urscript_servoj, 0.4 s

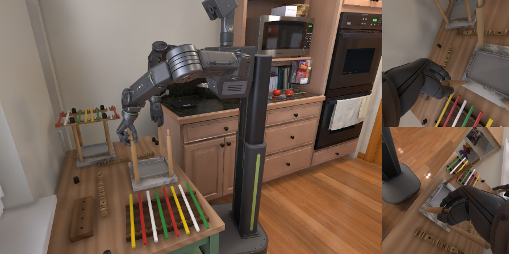R joints 105 22 -127 110 101 -41 -22, 402 -37 237, 6 -34 -94, -16 92 -35, 15, tips 13 26 105, 20 52 105, 5 55 105, -8 35 48, -18 34 44. L joints 100 41 -123 97 81 -49 42, 526 188 237, -32 11 -94, -90 29 34, 15, tips 13 -25 105, 20 -52 106, 5 -53 105, -8 -35 48, -18 -34 43. Torso joints 841. Base. Camera 416 1066 614, -16 -92 -35, -98 17 -2
servoj([1.8247, 0.3807, -2.2149, 1.9210, 1.7579, -0.7084, -0.3878]) # right
rq_move(207) # right
set_thumb([0.013, 0.026, 0.105]) # right
set_index([0.020, 0.052, 0.105]) # right
set_middle([0.005, 0.055, 0.105]) # right
set_ring([-0.008, 0.035, 0.048]) # right
set_little([-0.018, 0.034, 0.044]) # right
servoj([1.7487, 0.7229, -2.1546, 1.6994, 1.4189, -0.8638, 0.7348]) # left
rq_move(206) # left
set_thumb([0.013, -0.025, 0.105]) # left
set_index([0.020, -0.052, 0.106]) # left
set_middle([0.005, -0.053, 0.105]) # left
set_ring([-0.008, -0.035, 0.048]) # left
set_little([-0.018, -0.034, 0.043]) # left
set_torso([0.841])
set_base([0.000, 0.000, 0.0000])

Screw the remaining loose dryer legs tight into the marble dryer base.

servoj([1.8152, 0.4156, -2.2047, 2.0195, 1.3032, -0.7772, 0.8204]) # right
rq_move(254) # right
set_thumb([0.014, 0.042, 0.100]) # right
set_index([0.019, 0.046, 0.103]) # right
set_middle([0.005, 0.046, 0.102]) # right
set_ring([-0.009, 0.036, 0.047]) # right
set_little([-0.018, 0.035, 0.043]) # right
servoj([1.6250, 0.7255, -1.9882, 1.5488, 1.8077, -0.9399, -0.6437]) # left
rq_move(254) # left
set_thumb([0.013, -0.039, 0.100]) # left
set_index([0.018, -0.044, 0.103]) # left
set_middle([0.005, -0.045, 0.102]) # left
set_ring([-0.009, -0.036, 0.047]) # left
set_base([0.000, 0.000, 0.0005])
